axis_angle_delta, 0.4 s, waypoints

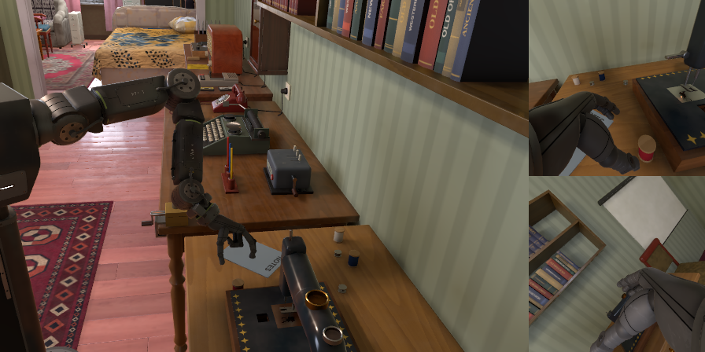R 408 -39 485, -3 100 -3, 100 3 -4, 81, tips 13 -10 103, 18 89 104, 3 90 105, -11 90 102, -24 88 86. L 432 460 85, 51 -22 -83, -41 -91 -1, 66, tips 13 0 104, 20 -79 105, 5 -79 105, -8 -34 56, -17 -33 50. Camera 1065 -144 741, -61 66 -44, 72 69 5

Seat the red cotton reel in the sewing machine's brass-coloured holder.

right position: -0.1 0.1 0.0; rotation: -0.91 -0.41 0.12 0.1
left position: -1.8 -0.4 -0.6; rotation: 0.03 0.19 0.98 1.9; gripper: 6.6; thumb: 0.0 0.0 0.0; index: 0.0 0.0 0.0; middle: 0.0 0.0 0.0; ring: 0.0 0.0 -0.1; little: 0.0 0.0 0.0
